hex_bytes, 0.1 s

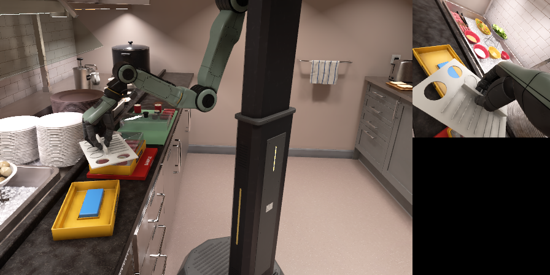R -357 454 1056, 7 100 3, -85 8 -52, 3, tips 20 45 148, 31 68 149, 8 67 150, -13 52 67. Base. Camera 1510, 1 37 93, 100 -2 0

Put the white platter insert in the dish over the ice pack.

90489883C80980F897FFF800800800800800800800800800800800800800800800
